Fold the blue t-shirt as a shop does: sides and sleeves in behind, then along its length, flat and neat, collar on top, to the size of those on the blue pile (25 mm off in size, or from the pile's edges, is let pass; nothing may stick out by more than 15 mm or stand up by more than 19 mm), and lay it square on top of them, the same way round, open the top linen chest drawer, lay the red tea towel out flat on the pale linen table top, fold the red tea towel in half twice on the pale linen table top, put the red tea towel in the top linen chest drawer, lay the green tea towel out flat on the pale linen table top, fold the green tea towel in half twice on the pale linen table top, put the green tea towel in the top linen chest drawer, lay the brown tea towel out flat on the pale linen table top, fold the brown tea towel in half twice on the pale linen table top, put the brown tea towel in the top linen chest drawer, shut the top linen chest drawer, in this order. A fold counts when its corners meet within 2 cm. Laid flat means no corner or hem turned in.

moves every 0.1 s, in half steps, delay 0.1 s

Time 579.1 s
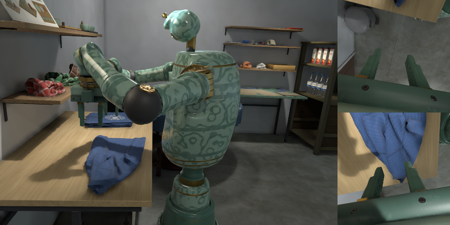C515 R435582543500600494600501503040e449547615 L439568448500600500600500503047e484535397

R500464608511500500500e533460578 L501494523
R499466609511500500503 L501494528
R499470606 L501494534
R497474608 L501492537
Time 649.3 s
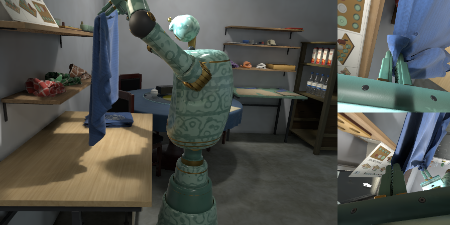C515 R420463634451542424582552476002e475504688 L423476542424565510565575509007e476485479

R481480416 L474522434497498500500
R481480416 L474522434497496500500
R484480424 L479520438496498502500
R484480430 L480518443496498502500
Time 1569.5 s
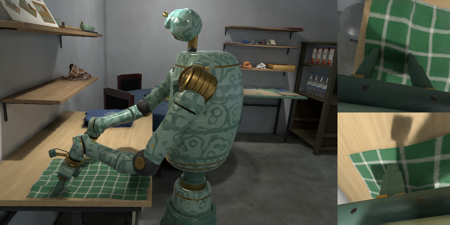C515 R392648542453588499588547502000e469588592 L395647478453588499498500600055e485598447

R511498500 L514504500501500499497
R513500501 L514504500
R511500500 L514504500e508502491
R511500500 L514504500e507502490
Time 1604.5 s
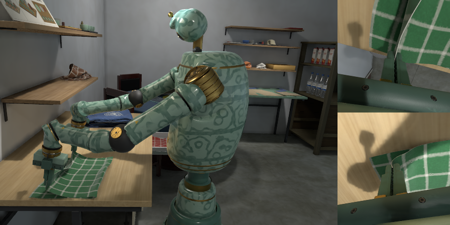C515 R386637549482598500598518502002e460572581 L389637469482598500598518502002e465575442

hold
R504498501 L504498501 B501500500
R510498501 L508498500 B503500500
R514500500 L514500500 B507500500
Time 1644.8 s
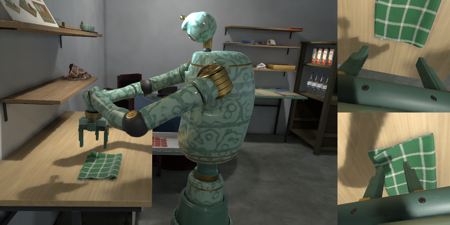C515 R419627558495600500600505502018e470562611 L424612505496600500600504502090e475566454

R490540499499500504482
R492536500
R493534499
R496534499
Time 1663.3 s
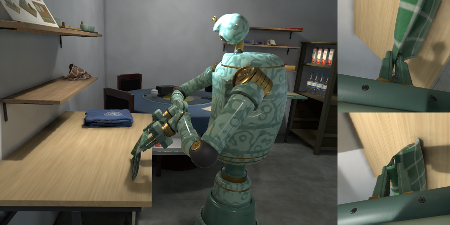C515 R473610561424565498565576501014e519570634 L474610509424565498565576501007e530582440

R486442500501500490500 L484444499501500490500
R487448502501500490500 L486446500500500492500
R493466499 L492464500500500494495
hold
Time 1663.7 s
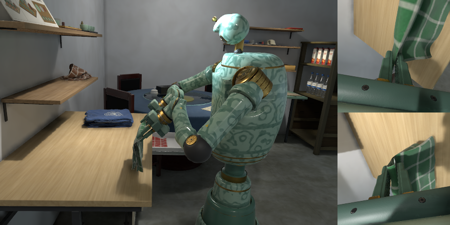C515 R470599561429571498571571502014e515565634 L471599509429570499570571501006e525579442

R500498500
hold
hold
hold
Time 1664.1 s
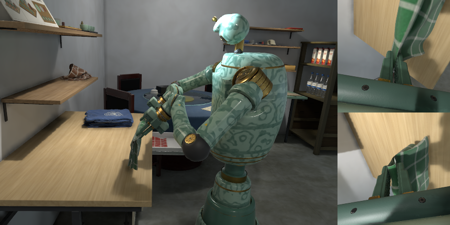C515 R470598561429571498571571502014e515565634 L471598508429570499570571501005e525580442

hold
hold
hold
hold
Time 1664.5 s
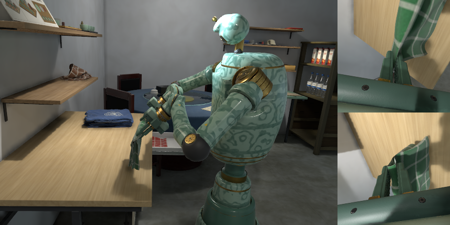C515 R470599561429571498571571502014e515565634 L471599508429570499570571501005e525580442

hold
hold
hold
hold
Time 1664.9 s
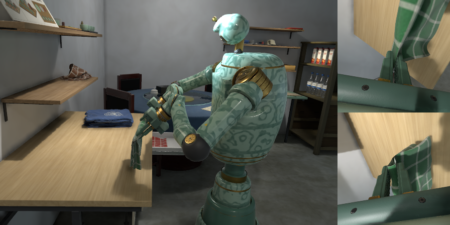C515 R470599561429571498571571502014e515565634 L471599508429570499570571501005e525580442

hold
hold
hold
hold
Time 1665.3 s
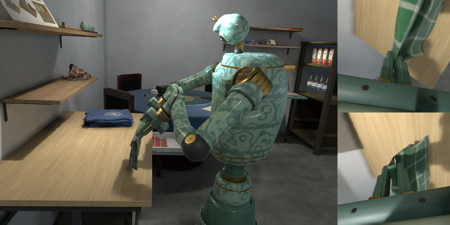C515 R470599561429571498571571502014e515565634 L471599508429570499570571501005e525580442

hold
hold
hold
hold
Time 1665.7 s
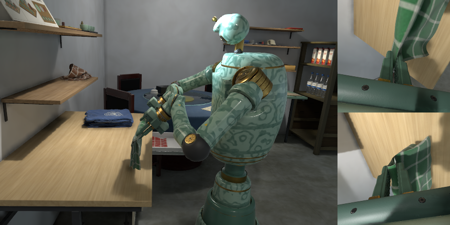C515 R470599561429571498571571502014e515565634 L471599508429570499570571501005e525580442

hold
B501499497
B503495491
B507491482
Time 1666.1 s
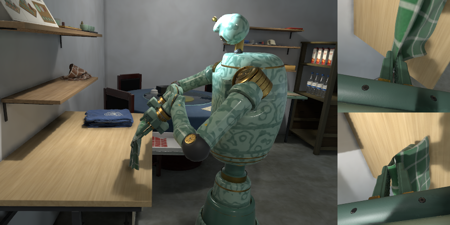C515 R470598562429571499571571501014e516565635 L471599509429570499570571501005e524580443

B510487473
B513483464
B517478456
B519475449
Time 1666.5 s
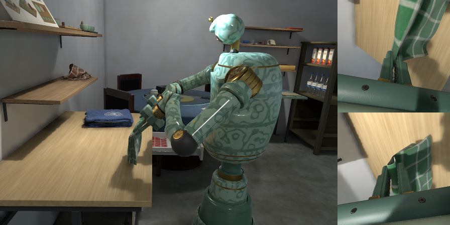C515 R468598578429571505570571495015e520565649 L464599526429570506570571495005e509580457

L500500503499500499500 B521471442
B523468436
B524466432
B526464428
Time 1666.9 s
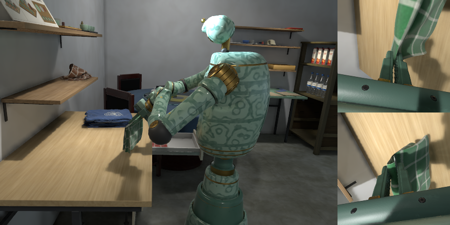C515 R468599612431571517569571483015e533565673 L455599561432571518569571482005e487580486

B527463425
L501498501 B527462424
B527461423
B527462424
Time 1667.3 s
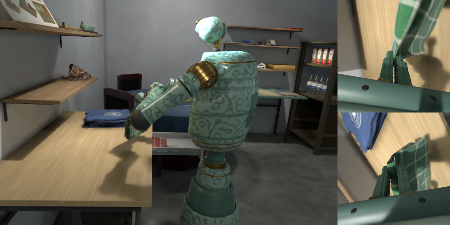C515 R476599652437571532563571468015e554565698 L453599605437571532563571468005e467580527

B527463425
B526464428
B525465431
B523468436
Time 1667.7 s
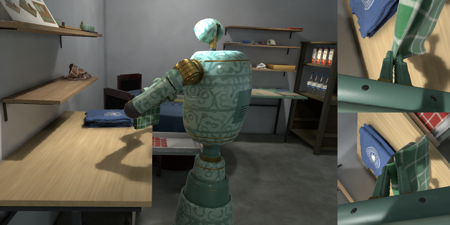C515 R494599690445571545555571455015e579565717 L460599649446571545555571455005e457580568

B521472443
B519475449
B516479457
B514482464
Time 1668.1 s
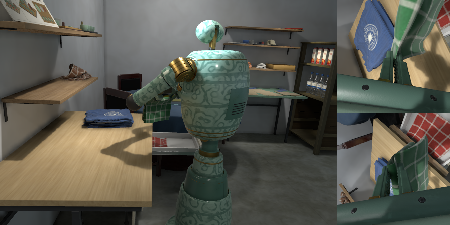C515 R512599715453571553547571447015e599565728 L472599680454571553547571447005e456580599

B511486472
B507490480
B504495490
hold
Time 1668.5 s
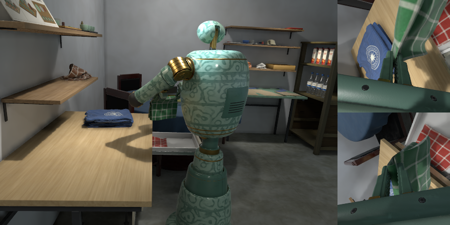C515 R521599726457571556543571443015e607565731 L480599694458571556542570443005e457580611

hold
hold
hold
hold
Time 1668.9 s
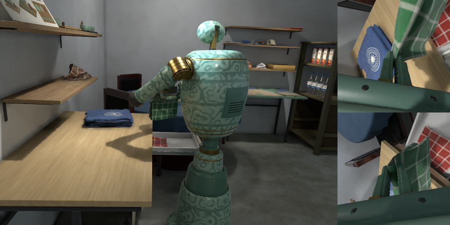C515 R521599726458571557542571444015e607565731 L480599694458571557542571443005e457580611

hold
hold
hold
hold
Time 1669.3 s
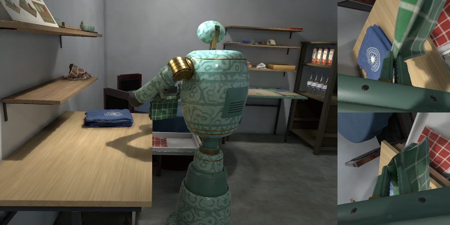C515 R521599726457571557542571444015e607565731 L480599694458571557542571443005e457580611

hold
hold
hold
hold
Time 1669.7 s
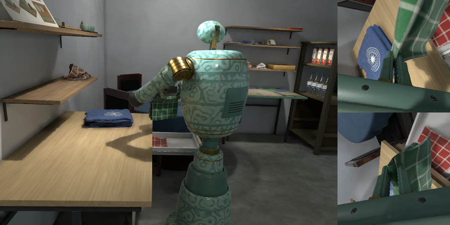C515 R521599726457571557542571444015e607565731 L480599694458571557542571443005e457580611

hold
hold
hold
hold
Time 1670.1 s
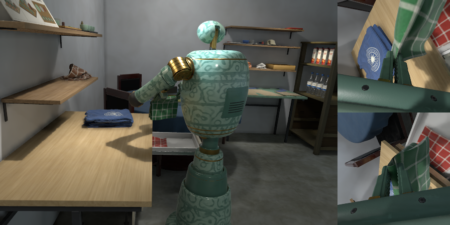C515 R521599726457571557542571444015e607565731 L480599694458571557542571443005e457580611

hold
hold
R499500504497494497500 L504500498497494497500
R495502511494488494500 L508502497494488494500
R495502517491484495500 L513502495493484496500
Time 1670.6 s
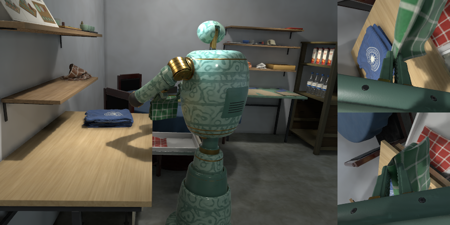C515 R521599726457572554545569444015e608564732 L480599694457572554545569444005e459581613

R493502519491482495500 L514504494491482495500
R492502520493480493500 L515504495491480492500
R491502521491480492500 L518504495490480490500
R491504521490478490500 L518504495490478490500e552528530
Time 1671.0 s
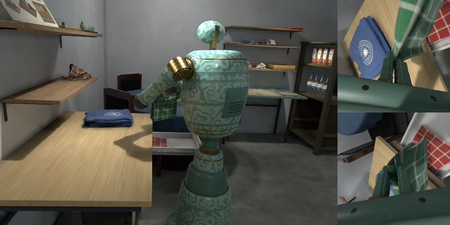C515 R519600730454577544556563447015e612559734 L483600693455577544556563447005e467586619

R488504522491476489500 L523504497490476490500e526500536
R486504523491474489500 L525504499491476489500e473444552
R485502524491474486500 L524504498491474486500e448412555
R482504525491474486500 L521506495488472483500e457412551
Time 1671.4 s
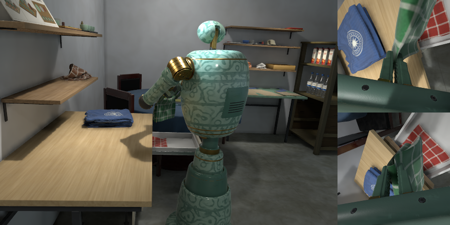C515 R517601736455584530570554453015e612555735 L488601692454583531569556453005e465578628

R481504523493472485500 L524504495490472482500e476424546
R482504522493472485500 L527504498492472482500e487438540
R482504522494472486500 L528504499492472482500e495446534
R482504519495474485500 L528504502492472482500e499456530
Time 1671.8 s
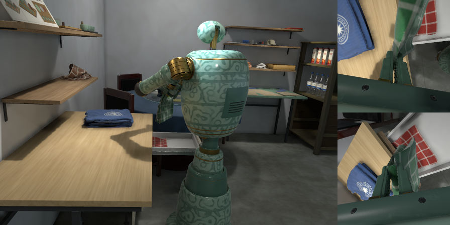C515 R513602741460590516584543466015e606553736 L493602692460590517583544466005e462564637

R483504517495474485500 L528504502495474482500e502464524
R482504516498474484500 L527504504497474483500e503470520
R482504513498476484500 L526502505498476484500e507482515
R483504512500478486500 L526504505498478484500
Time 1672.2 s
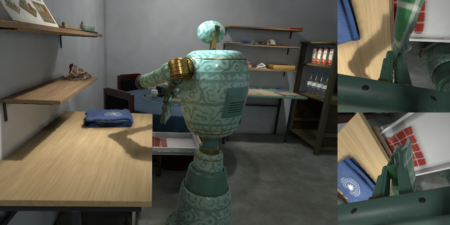C515 R509603744469595506593532482014e597551735 L499603693468595506593532482005e463558642

R485504510498480487500 L523504505498478484500
R486502509500482489500 L521504507498480487500
R486502509500482489500 L520504505500482489500
R490502507501484490500 L517502505501484490500
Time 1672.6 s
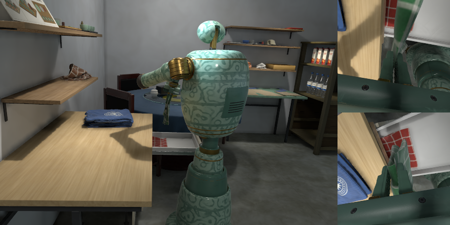C515 R505604747478597500597522496014e588549733 L503604694477597500597523496005e465558644

R492502506501488493500 L513502504501488490500
R494502503501494496500 L509500503500492494500
hold
hold
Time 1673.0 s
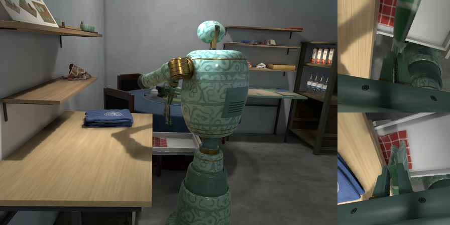C515 R504605748483598499598517504014e584549732 L506605695483598499598517504005e466558644

hold
hold
hold
R503498500
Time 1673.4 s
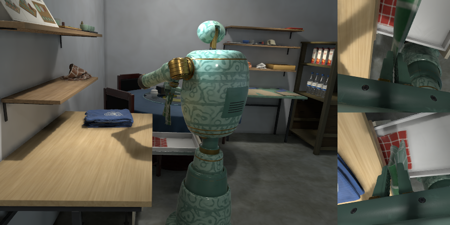C515 R504605748483598499598517503014e584549732 L506605695482598499598518504005e466558644

hold
hold
hold
L501500499
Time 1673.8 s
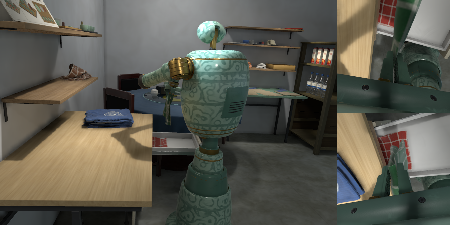C515 R504605748483598499598517503014e584549732 L506605695482598499598518504005e466558644

R500506500e499512501 L501506499e492492503
R500518500e499528501 L501518499e483482509
R500532500e499544504 L500530500e481482512
R500542500e500552506 L499540501e482492513
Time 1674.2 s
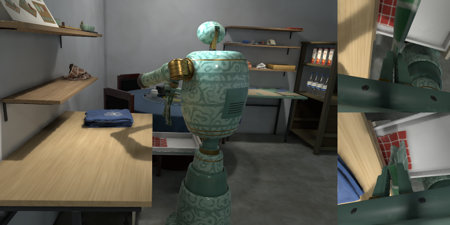C515 R504608748483598499598517503014e584554732 L506608695482598499598518504005e464556646

R501552499e500560506 L500550500e485504513
R500550500500500500500e500556506 L500548500e488512513
R500544500e500550508 L501542499e489516512
R501540499e502548510 L501540499e489518512
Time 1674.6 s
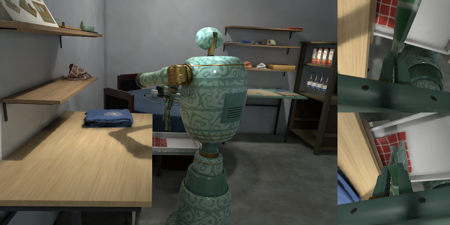C515 R504618748483598499598517503014e584566734 L506618695482598499598518504005e461558649

R501536499e502546510 L500538500e490518513
R501540499e500546511 L501538499e490520513
R500542500e500548511 L501540499e490522513
R500540500499500499500e500546511 L500538500e490522513
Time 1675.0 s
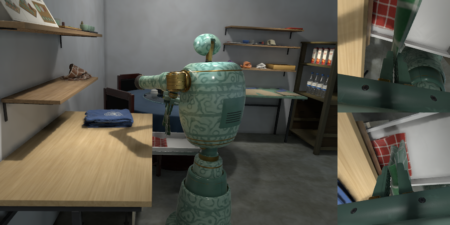C515 R504627748483598499598517503014e585576736 L506627695483598499598518503005e459562652

R501538499e499546513 L500540500e492522514
R501542499e502548513 L501542499e492522514
R500540500e502546513 L501540499e492522514
R500538500e502546513 L501540499e492520514
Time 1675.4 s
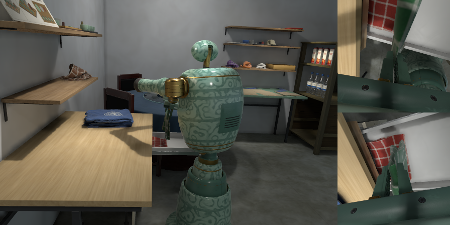C515 R504636748483599498599517503014e585586739 L506636695483598499598517504005e458567655

R500536500e503544514 L501538499e493518516
R501538499e502544516 L500538500e495516517
R501536499e503544517 L501536499e495512517
R500528497501500501500e502540518 L501528499e495506517
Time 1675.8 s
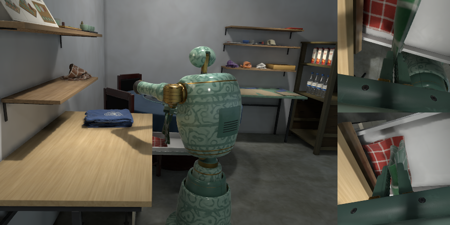C515 R504645748483599498599517503014e585596742 L506644695483598499598517504005e457571659

R500514497e502526516 L501516499e498494514
R501504499 Le502484507
hold
L501498499
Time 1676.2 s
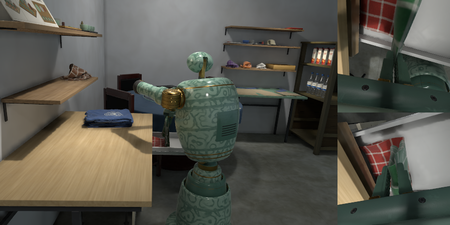C515 R504647748483598499598517504014e586598744 L506647695483598499598517504005e457569661

hold
hold
hold
hold
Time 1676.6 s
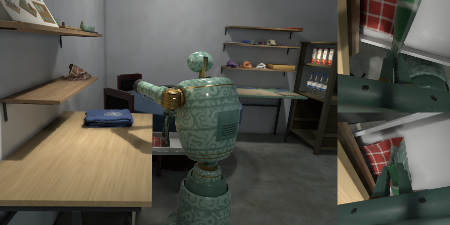C515 R504647748483598499598517504014e586599744 L506647695483598499598517503005e457569661

hold
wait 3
R490502502500500494500 L492504503501500493500
R482506505501500487500 L483506506502500486500
R478508506502500483500 L479508505502500483500
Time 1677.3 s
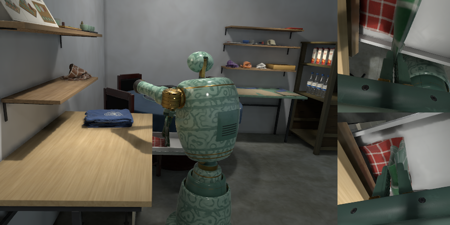C515 R503648748485599499599515504014e581598743 L505648696486599499599514503005e454571658

R483508503501500484500 L482508505501500484500
R490506504502500486500 L489508503502500486500
R494506503501500484500 L494508503502500486500
R497506500502500486500 L497508500501500484500
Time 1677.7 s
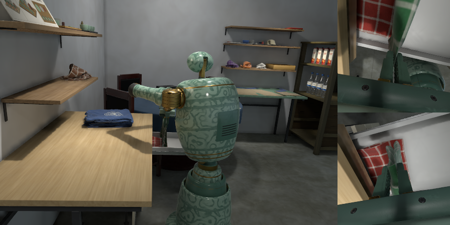C515 R500650749497600500600503504014e572595740 L501650697497600500600503503005e448576652

R500506500501500487500 L499508499501500487500
R503508500501500487500 L501508499501500487500
R501508499501500487500 L503508500501500487500
R501510499501500487500 L503508500500500486500
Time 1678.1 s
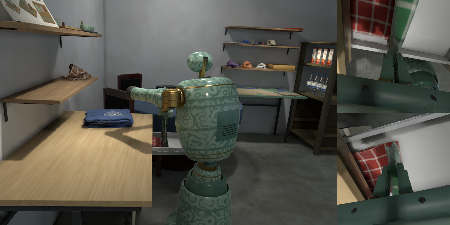C515 R499651749507600500600493504014e566594738 L501651697507600501600493503005e445580649

R501508499501500490500 L503508500501500487500
R503504500501500493500
hold
hold
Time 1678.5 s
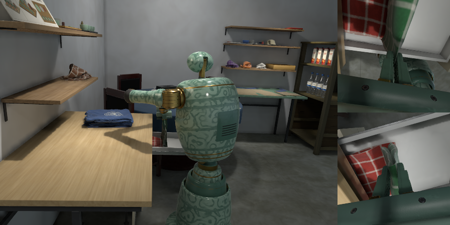C515 R500653749514599501599486504014e563594736 L501653697514599502599486503005e444583647

L501500499
hold
hold
hold
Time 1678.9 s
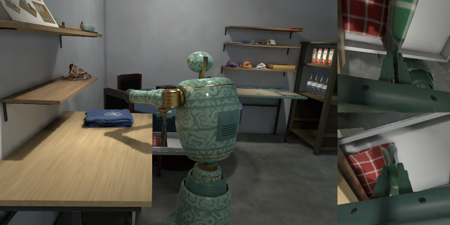C515 R500653749514599501599486504014e563594736 L502653697513599502599487503005e444583647

hold
hold
hold
hold
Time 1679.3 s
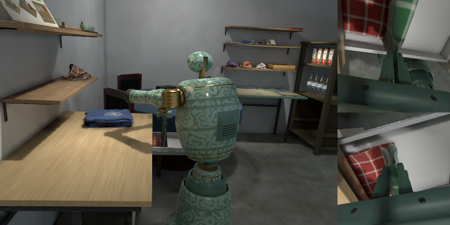C515 R500653749514599501599486504014e563594736 L502653697513599501599487503005e444583647

hold
R510500498 L510498498500500497500
R520500499500500497500 L520500499
R524500501 L524500501498500496500
R523502499498500496500 L523502499
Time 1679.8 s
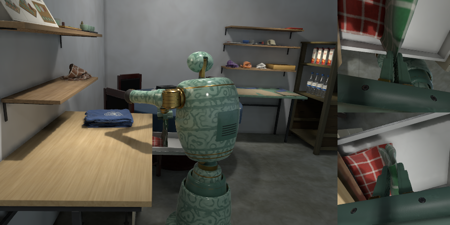C515 R503653749515599501599485504014e566594737 L505653697515599501599485503005e445583648

R523502499 L523502499501500496500
R521502501500502497500 L523502499501500496500
R521502501 L523502499
R520504499 L520504499500500500500
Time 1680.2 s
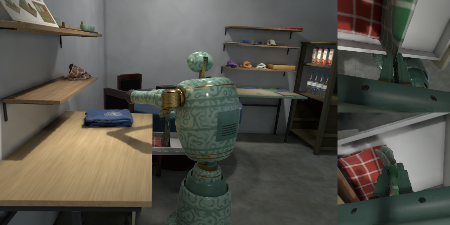C515 R507654750517599501599483503014e570595739 L509654697517598501598483503005e447584650

R520506499 L520508499
R520508499 L520508499
R520510499 L520508499
R520510499500500503500 L520508499501500501500
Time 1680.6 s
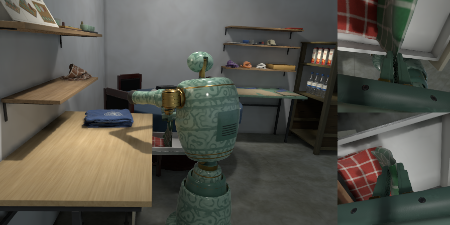C515 R511656750517599501599483503014e574596741 L513656697517599501599483503005e449586652

R518510498 L520510499
R518510501 L520510499500500503500
R518510501500500503500 L518512501499500504500
R518510501500500506500 L517512500500500506500
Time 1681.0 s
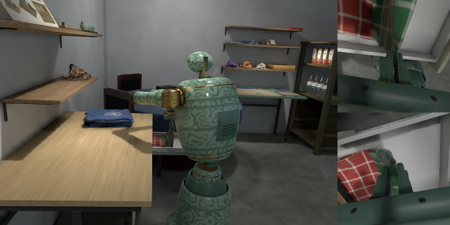C515 R515658750515599501599485503014e579598742 L517658698515599501599485503005e453587656

R518512498499500507500 L520512499500500506500
R520512499499500507500 L520512499500500506500
R520514499499500507500 L520514499500500506500
R518514501500500508500 L520514499500500508500
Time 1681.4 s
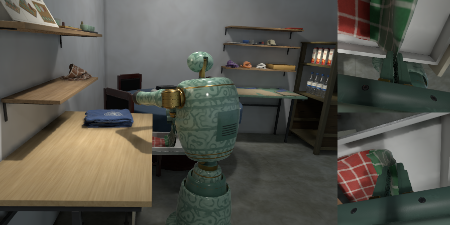C515 R519661750510600500599490504014e586601743 L521661698510599501599490503005e457587659

R520516499500500508500 L518516501500500508500
R520516499502500507500 L520516499500500506500
R520516499500500506500 L520516499500500506500
R521516501499500504500 L520516499500500506500
